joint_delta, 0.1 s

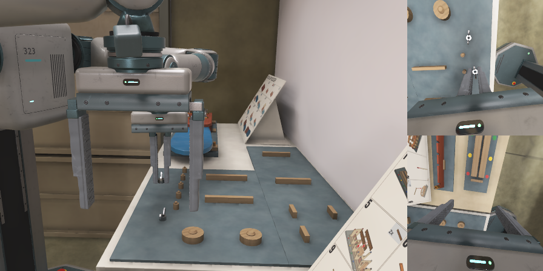R joints 100 55 -93 88 -85 96 -73, 642 -421 176, 0 0 -100, -96 -28 0, 128. L joints 86 8 -90 102 86 -90 27, 512 -76 62, 1 0 -100, -93 -38 -1, 15. Torso joints 643. Base. Camera 837 -777 360, -29 93 -24, 95 30 2

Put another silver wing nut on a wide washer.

L509594507603516495567485 B500500500
